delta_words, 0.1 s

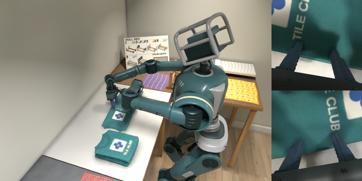R -178 926 1111, 10 99 -4, -28 -1 -96, 56. L -49 925 1075, -18 98 7, 26 -2 97, 56. Base. Camera 1732, -2 59 81, 100 3 0

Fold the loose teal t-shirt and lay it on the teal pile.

R down 4 L left 1 down 3 away 1 B500500500
